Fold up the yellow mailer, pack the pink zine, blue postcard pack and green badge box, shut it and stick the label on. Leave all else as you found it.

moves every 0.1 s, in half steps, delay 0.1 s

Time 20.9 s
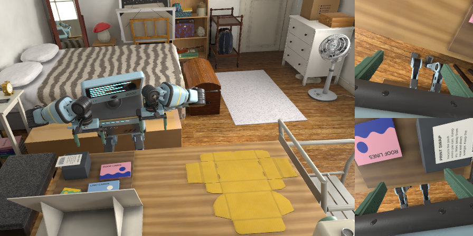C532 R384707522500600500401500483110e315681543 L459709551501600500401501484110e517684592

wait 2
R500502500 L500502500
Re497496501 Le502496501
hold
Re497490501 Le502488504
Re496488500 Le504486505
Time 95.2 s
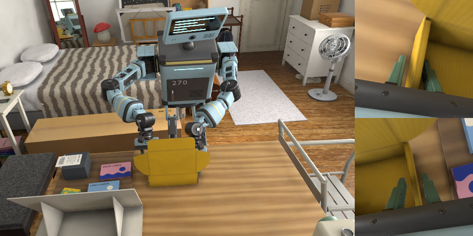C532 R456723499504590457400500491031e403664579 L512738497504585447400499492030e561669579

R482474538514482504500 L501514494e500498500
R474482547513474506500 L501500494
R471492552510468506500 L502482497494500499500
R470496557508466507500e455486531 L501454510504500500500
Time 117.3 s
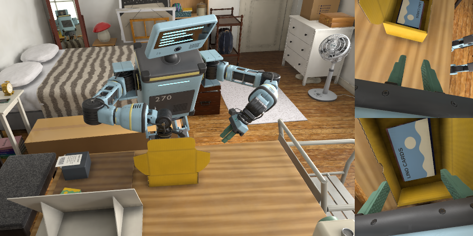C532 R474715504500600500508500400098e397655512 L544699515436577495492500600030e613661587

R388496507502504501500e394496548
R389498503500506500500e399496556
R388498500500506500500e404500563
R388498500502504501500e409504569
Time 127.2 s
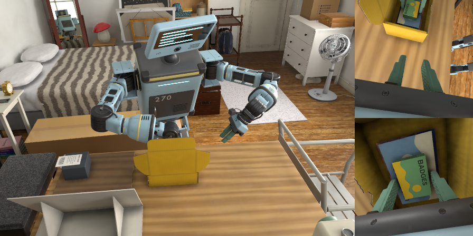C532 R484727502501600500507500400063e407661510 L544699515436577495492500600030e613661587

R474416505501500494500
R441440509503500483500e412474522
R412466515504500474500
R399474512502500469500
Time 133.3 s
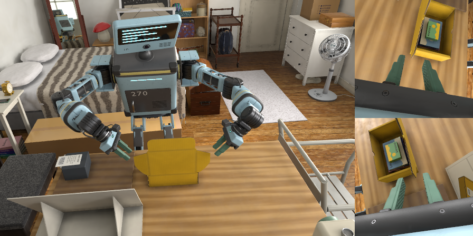C532 R440692481564577500495504400035e356658540 L532692485436577498493496600034e560657563

R511514502 L488512500499504502500
R522528502 L475524499499506502500
R529536501 L469534498
R531536500 L471536499500502500500
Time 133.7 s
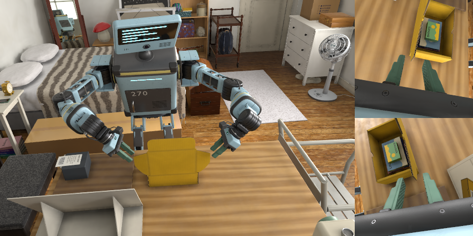C532 R444697481564577500496504400035e358661539 L527697485435576500496496600034e559659562

R529538501 L469536500
R529534501 L470534503
R516522500 L481520500
R505506499
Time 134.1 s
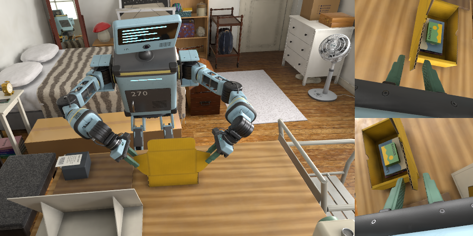C532 R449704481564577500495504400035e362664538 L522704485435576500496496600034e559663562

L500500500
hold
R500500500500500500465 L500500500500500500465
hold
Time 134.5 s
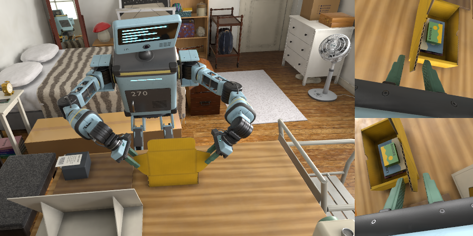C532 R449704481564577500495504400035e362664538 L522704485435576500496496600026e559663562

hold
hold
hold
hold
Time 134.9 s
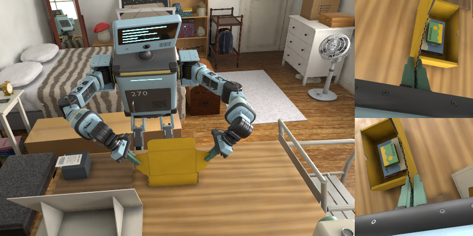C532 R449704481564577500495504400002e362664538 L522704485435576500496496600002e559663562

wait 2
R500500507498518499500 L499500506498482499500
R502502515496536500500e456480511 L496500514498462499500e568496557
R505502519495542501500 L494500522498456499500
R505502519496542500500 L494500522498454499500
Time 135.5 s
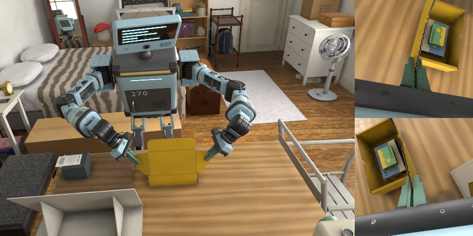C532 R450703482563577490483502402002e357662540 L522703486437577490482498598002e566663568

R505502515497542501500 L493500519497454501500
R506502513499542502500 L492500516499456502500
R507502511500542500500 L491498515502456501500
R508500510500544500500 L489500514502454501500
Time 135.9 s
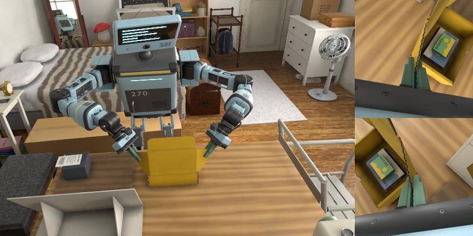C532 R451703486557576469453500412002e352656541 L521704490444577468451500587002e577661580

R510502506497544501500 L488500512502456501500e517478526
R511502504497542501500 L488500509502456501500
R512502500496542500500 L487502506499456502500
R512504500493542500500 L485504505498456503500
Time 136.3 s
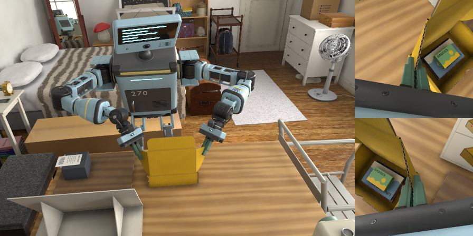C532 R453704488543576451425500433002e357653540 L518703492461576448422502562002e581657586

R514504499491542499500e543504486 L486504503498456503500
R513504498489542498500e548506487 L485504502496456502500
R514506497488542497500e552510487 L483506501495456504500
R515506495486542496500 L484508500492458505500
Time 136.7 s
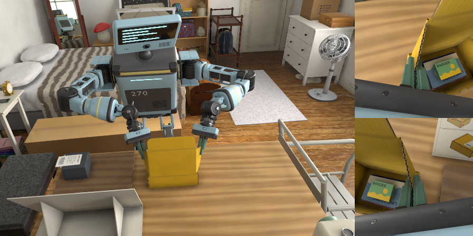C532 R455704489527572436408498460002e367654537 L515704493480572434406504533002e580658584

R513508494483538494500 L486510496490458505500
R514510492478536494500 L485512493487460506500
R511514490472532492500 L486514492481462508500e475526468
R510516487467528492500 L488518488477468507500
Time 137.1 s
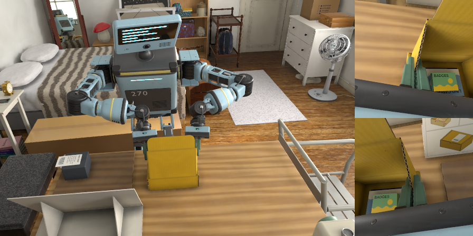C532 R458706488510563423401500487002e378660535 L512705492500562422400503502002e575663578

R507522485462520493500e542532500 L492522486470478507500
R505526484458510496500 L496526488464486506500
R502528485454504498500 L498528487461494502500
R499530483454502498500 L500530484460500501500e490552505
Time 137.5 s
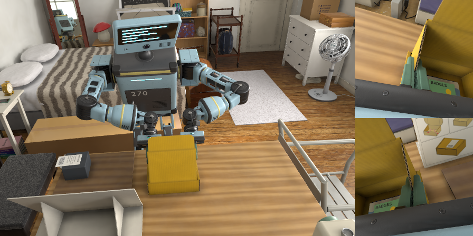C532 R460710486503540408400504498002e385667536 L511710490512539409401498486002e571675576

R499532483456502499500 L500534484458502500500e487552506
R499530486459502499500 L501532487461502500500e484552504
R500520493474502501500 L500520493476502502500
L499508497492502502500
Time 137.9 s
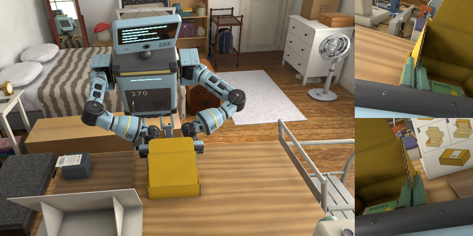C532 R460716483503510401400505497002e390676537 L511716487512510401401496488002e568685576

hold
hold
L499502502499502502510
hold
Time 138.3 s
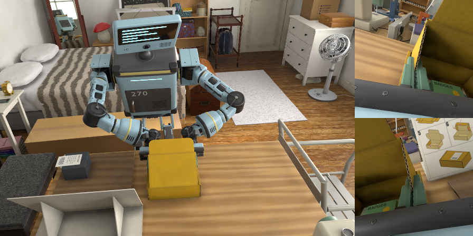C532 R460716483503509400400505498002e390676537 L511716486512509401401496488002e568685576

hold
L500500500502500501500
L500500504
L497498524
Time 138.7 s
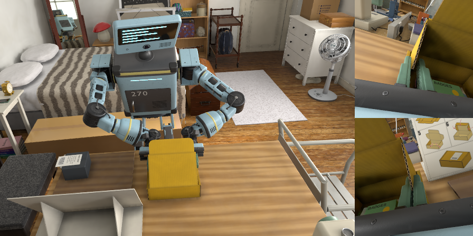C532 R460716483503509400400505498002e390676537 L511716487511509401401495488012e568685577

L499494548501502498500
L520490556505508491500e538476537
L545484550511516486500
L554470530518524478500
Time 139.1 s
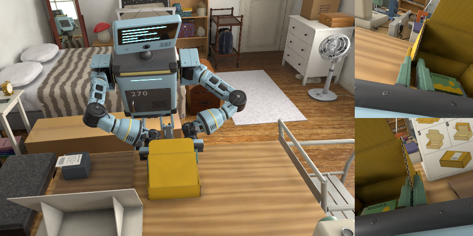C532 R460716483503509400400505497002e390675537 L513715496508512401400499492012e576680585

L547460514525532471500
L527446502530536466500
L507440500530536466500
L497440498526534469500
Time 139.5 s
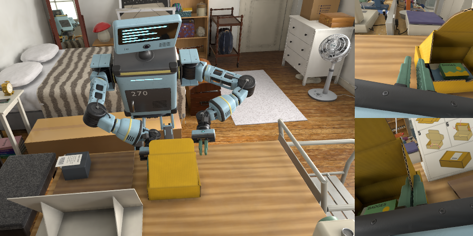C532 R460716483503509400400505498002e390675537 L522707499492528404402518513012e585668595

L497446498524532472500
L501450498523530474500e500430504
Re500500500 L501452498523528474500e496426500
L501454498523526474500
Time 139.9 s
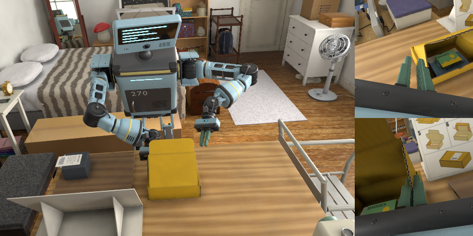C532 R460716483503509400400505498002e390675538 L521694499478550417416534543012e586649598

L501454498523526474500
L497452498524530472500e484454484
L490452497525532471500
L466460491526534469500
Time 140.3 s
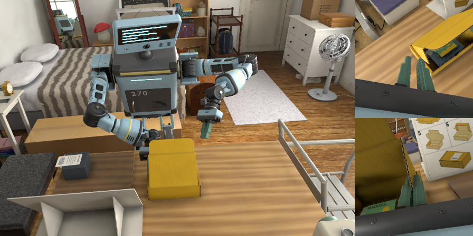C532 R460716483503509400400505498002e390675537 L521684499474566430432539562012e584640597

L433472483526534469500
L406490478526532472500
L394502474523528474500e402454403
L391506472519524476500e393462410
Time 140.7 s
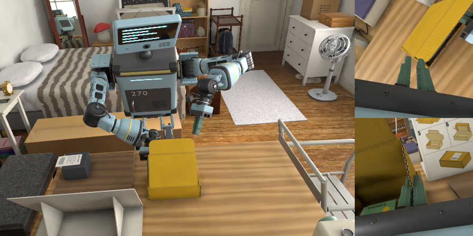C532 R460716483503509400400505498002e390675538 L505678495476585454462536585012e566627576

L391506472518522478500e386474417
L391508472518524478500
L391508472518524478500
L417506478514516485500
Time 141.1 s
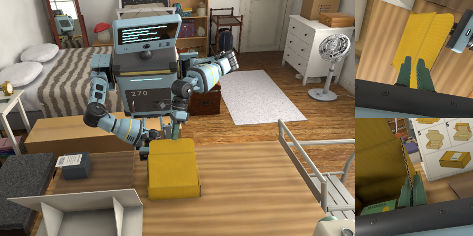C532 R460716483503509400400504498002e390675538 L485679490484593468480529594012e547624563

L461502491506508494500
hold
hold
hold
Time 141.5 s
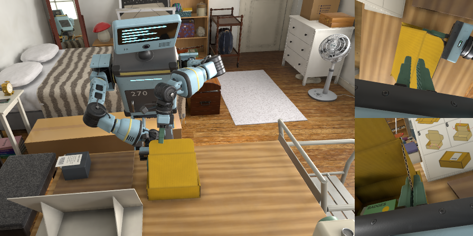C532 R460716483502509400400504498002e390675538 L474680487488596475490523597012e534625556

hold
L501500498
L501500498
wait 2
L499508497501500498540
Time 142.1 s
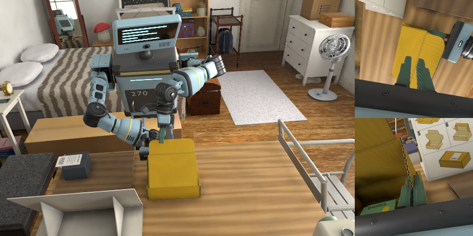C532 R460716483502509400400504498002e390675538 L474680487488596475490524597012e534625556

L499516497503500499540
L500522500504500500540
L500524504506500501534e499508497
L499532513507500500500e498506496
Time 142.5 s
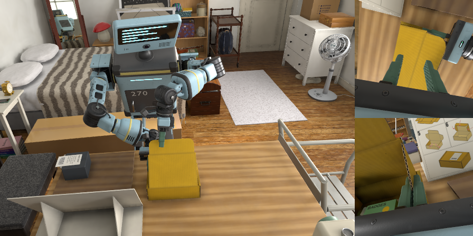C532 R460716483502509400400504498002e390675538 L474684487488597478490521597055e534627555

L499542521507502500500e503512495
L499550521e509516496
R501500498501500498500 L501554514504500500500
L501558505507500500500
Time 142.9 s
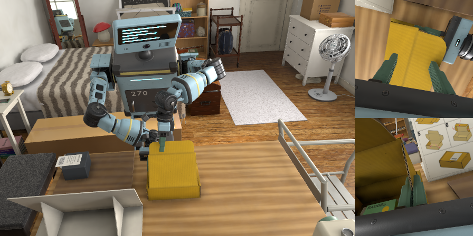C532 R460717483502508400400504498002e390676538 L473691491487598482491517598060e535629555

L500558496509502501500
L502556485509502501500
L503550476507500500500
L502544469507502500500
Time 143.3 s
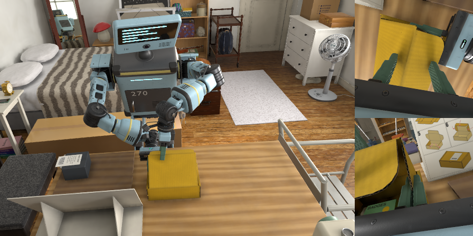C532 R460716483502508400400505498002e390676538 L474703489487599490491509599060e532638551

L502540466509502501500
L503530476507500500497
L502518489
hold
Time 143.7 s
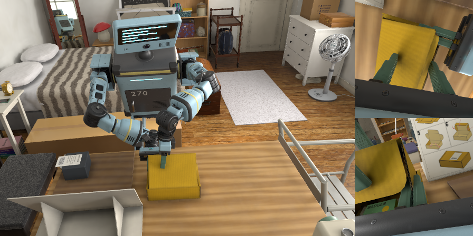C532 R460717482502509400400505498002e390676538 L474707484486599494492505600058e527642549

hold
hold
hold
R502498501500498500510
R502498501500498500507
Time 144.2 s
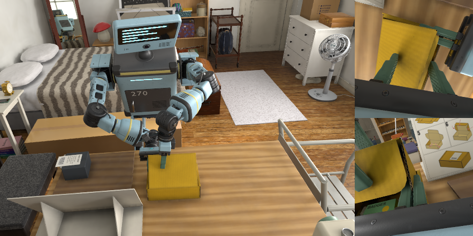C532 R460717483502509400400504498011e390676538 L474707484487599494492505600059e527643549

R502498501 L499508502502502501500
hold
R499498513
R500496539e500498500
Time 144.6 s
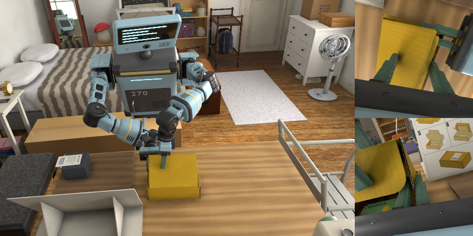C532 R460716483503509400400504497008e390675538 L474707484486599494492505600059e527643549

R500494558e503498499
R502492567e503502499 Le496498500
R492500549512494500500e479494497
R478506517529480501500e434468493
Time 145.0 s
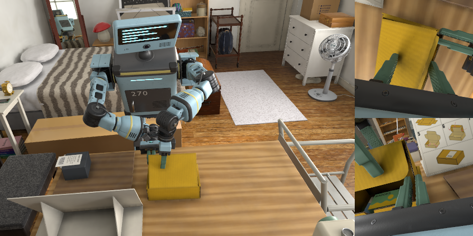C532 R459715496505512401400505496008e388675537 L474708485486599494492505600058e527642549

R466510491546470502500e396444494
R465512477555464502500e385434501
R476512469558462505500e397430508
R490512462558460505500e426428511
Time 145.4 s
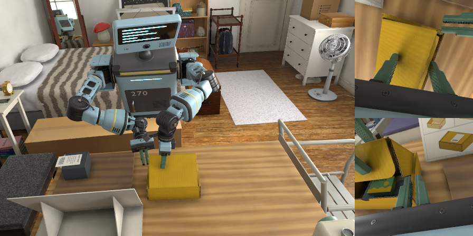C532 R453717493524542412403507476008e372666537 L474708485486599494492505600058e527642549

R499508462553464501500e462432510
R503506472541472501500
R504502477532478501500
R503506479529480501500
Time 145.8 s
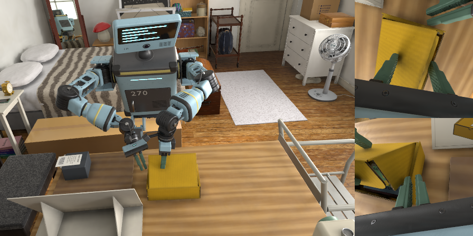C532 R453719485542570442412517456008e362650538 L474708485486599494492505600058e527642549

R501500482523486500500e514470499
R502498492e504488500
hold
R500500500500498500500
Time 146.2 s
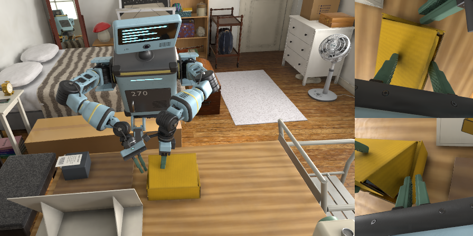C532 R454718483546575452415522453008e364646538 L474708485486599494492505600058e527642549

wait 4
R501502498
hold
R501502498
R501502498
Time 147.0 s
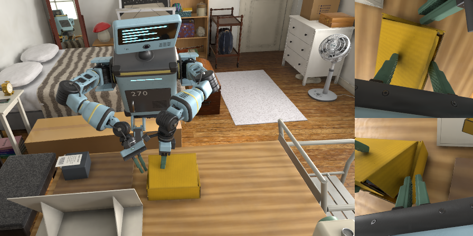C532 R454718483546575452415522452008e364646538 L474708485486599494492505600058e527642549

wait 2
R509512501500502500492
R515522502
R513526501
R505522499 L500508500
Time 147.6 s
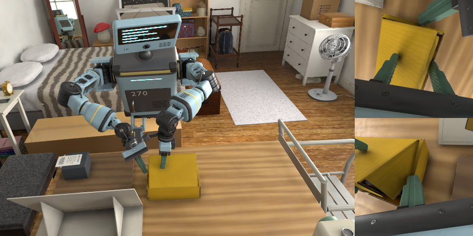C532 R456721483545575452415522453000e366649537 L474708485486599494492505600058e527642549

R500516500 L501514498504504500500
L501522498507506500500
L502530501496504500500
L502534504484500500500
